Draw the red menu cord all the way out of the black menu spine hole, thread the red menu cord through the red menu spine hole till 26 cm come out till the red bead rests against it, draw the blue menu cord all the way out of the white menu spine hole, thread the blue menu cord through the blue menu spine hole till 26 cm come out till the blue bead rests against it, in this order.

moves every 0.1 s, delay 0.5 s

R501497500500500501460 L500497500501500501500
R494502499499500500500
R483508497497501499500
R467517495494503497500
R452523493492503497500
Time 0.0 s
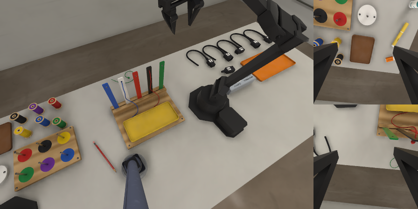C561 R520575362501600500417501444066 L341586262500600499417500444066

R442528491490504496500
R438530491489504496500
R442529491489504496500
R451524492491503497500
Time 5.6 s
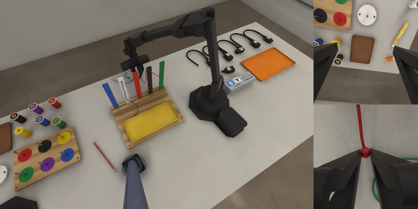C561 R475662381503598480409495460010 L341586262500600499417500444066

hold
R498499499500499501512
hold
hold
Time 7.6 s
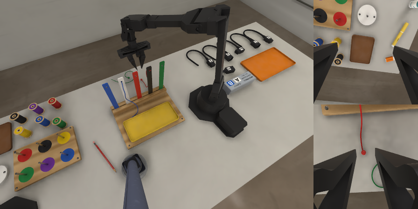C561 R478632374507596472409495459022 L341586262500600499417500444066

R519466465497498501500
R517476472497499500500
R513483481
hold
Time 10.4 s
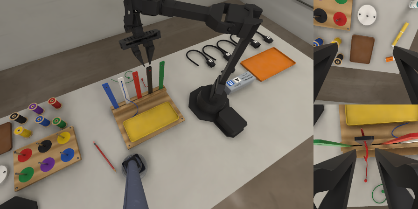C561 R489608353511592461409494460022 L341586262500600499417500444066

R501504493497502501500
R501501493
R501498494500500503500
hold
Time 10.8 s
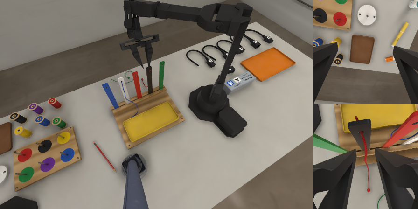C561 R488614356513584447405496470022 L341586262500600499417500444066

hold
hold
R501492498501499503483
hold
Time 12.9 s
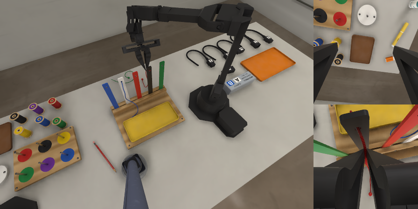C561 R488616356508587451403495476002 L341586262500600499417500444066

R480457505511495500500
R477448492513493499500
R474451481513492498500
R475477481511494499500
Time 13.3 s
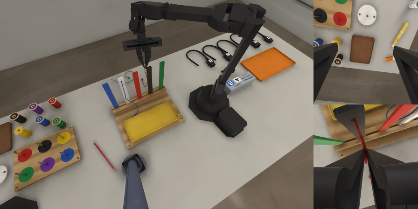C561 R487616359498594465402492483002 L341586262500600499417500444066

R479506485507496499500
R485523492
R490527496
R495520498
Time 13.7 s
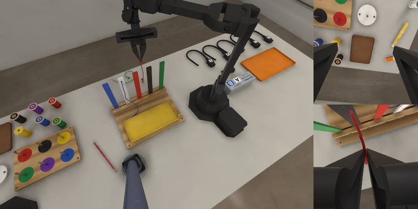C561 R481605360501597476403495478002 L341586262500600499417500444066

hold
hold
hold
hold
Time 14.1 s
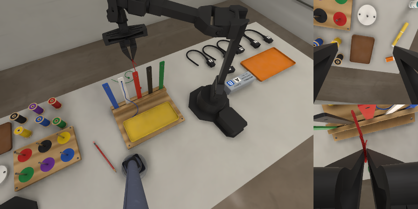C561 R474606355503599483404499473002 L341586262500600499417500444066

hold
hold
hold
hold
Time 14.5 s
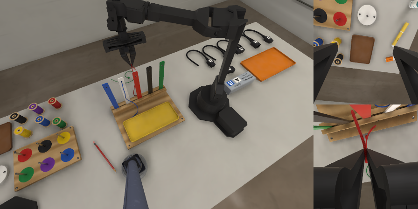C561 R474610355503599484404499474002 L341586262500600499417500444066

hold
hold
hold
hold
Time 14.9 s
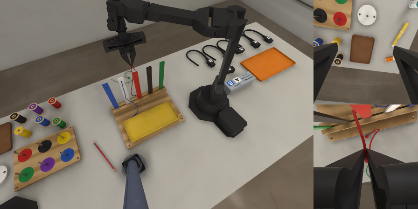C561 R474610355503599484404499474002 L341586262500600499417500444066

hold
hold
hold
hold
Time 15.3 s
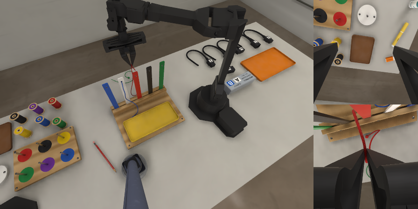C561 R474610355503599484404499474002 L341586262500600499417500444066

hold
hold
hold
hold
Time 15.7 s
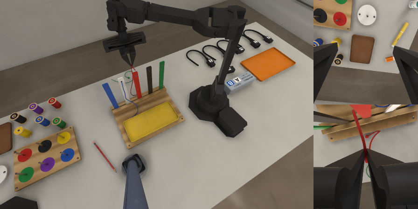C561 R474610355504599484404499474002 L341586262500600499417500444066

hold
hold
hold
hold
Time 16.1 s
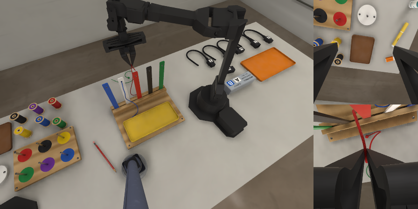C561 R474610355504599484404499474002 L341586262500600499417500444066

hold
hold
hold
hold
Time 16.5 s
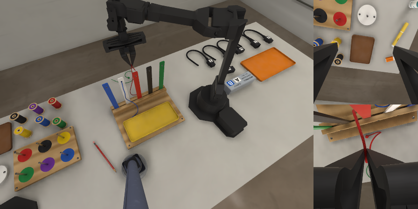C561 R474610355504599484404499474002 L341586262500600499417500444066

hold
hold
R497505498
R495510496
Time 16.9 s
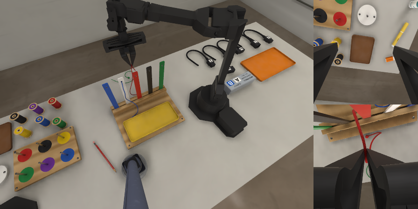C561 R474610355504599484404499474002 L341586262500600499417500444066

R495509494500500502500
R498502493500500503500
R499497494
hold
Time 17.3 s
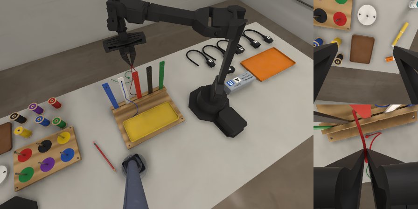C561 R474610355503599484404499474002 L341586262500600499417500444066

R500493497
hold
hold
R501492498501500503500
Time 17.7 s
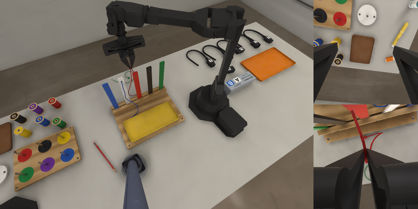C561 R473614354503599484404499474002 L341586262500600499417500444066

hold
R501492498501499504500
hold
hold
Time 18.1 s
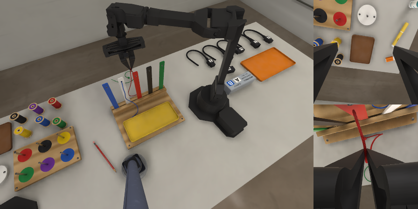C561 R472614354503599483404499474002 L341586262500600499417500444066

hold
hold
hold
R501489499500498503500
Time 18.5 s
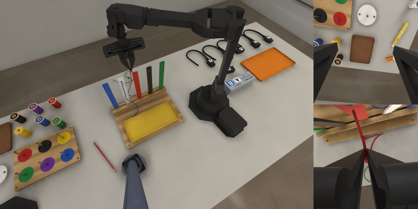C561 R472615353503599484404498474002 L341586262500600499417500444066

R502489499
R503489496500498503500
R505488494
R507487490
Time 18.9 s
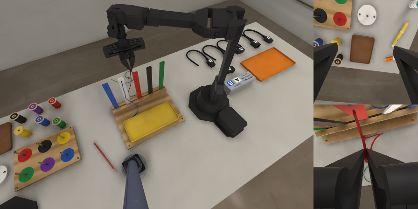C561 R472615353503599484404498473002 L341586262500600499417500444066

R508486487
R508486484
R509487484
R509489485499499502500
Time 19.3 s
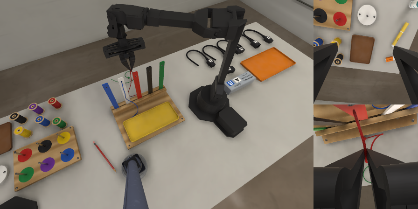C561 R473615353503599483404498472002 L341586262500600499417500444066

R508490488497499501500
R505493493492500498500
R502496497488500496500
R500499499484500494500
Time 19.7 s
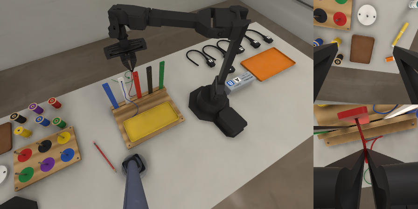C561 R475614350503599483404498472002 L341586262500600499417500444066

R498501501482500492500
R498500499480500492500
R499499498480499492500
R499498498483499493500
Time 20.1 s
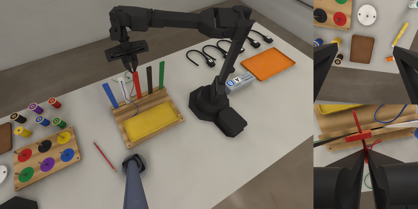C561 R477613346506597477404499471002 L341586262500600499417500444066

R499498498486500495500
hold
R498495499495500500500
hold
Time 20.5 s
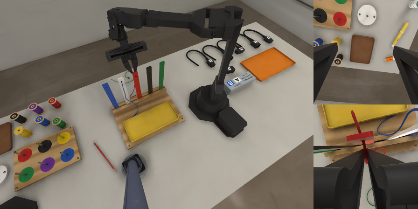C561 R477615346515590460405503470002 L341586262500600499417500444066

hold
hold
hold
R498494501500500502512
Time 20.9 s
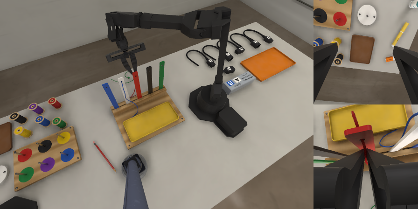C561 R477616345522583448405506470002 L341586262500600499417500444066

hold
hold
hold
hold
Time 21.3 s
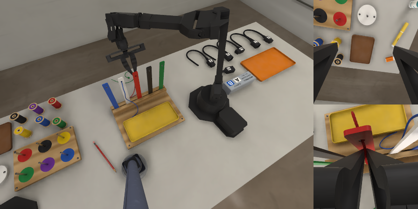C561 R477616345522582447405506469002 L341586262500600499417500444066

hold
hold
hold
hold
